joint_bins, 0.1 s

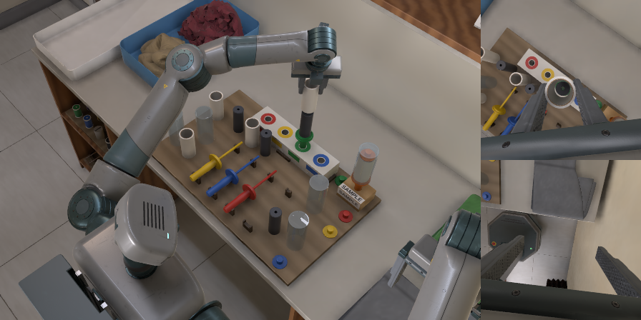R joints 5 133 22 93 -42 109 -162, 379 -469 477, 0 0 -100, 0 -100 0, 128. L joints 117 15 -97 63 -87 102 -91, 753 152 331, 25 24 -94, 71 -71 0, 45. Torso joints 588. Base. Camera -145 -535 1461, 41 45 -80, 74 -67 0

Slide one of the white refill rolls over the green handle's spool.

128 128 128 128 128 128 128 255 127 129 128 129 128 127 129 87 128 128 128 128
